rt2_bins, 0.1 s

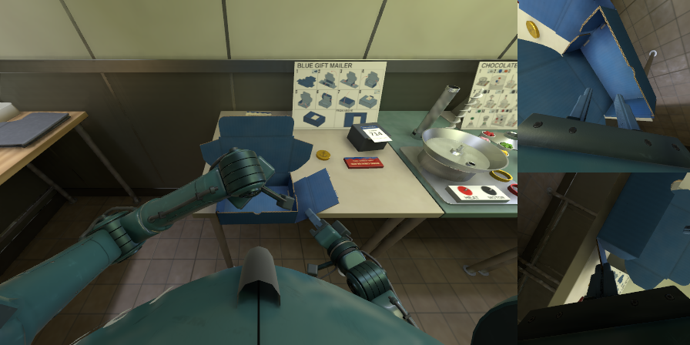R 405 -154 36, 91 32 -26, -2 66 75, 2. L 425 12 133, 55 -6 -84, -59 68 -44, 41. Base. Head 0 46. Camera 110 0 516, 70 0 -72, 0 -100 0

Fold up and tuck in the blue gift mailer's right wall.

0 128 128 128 128 128 128 254 129 139 127 140 122 113 160 128 128 128 128 128
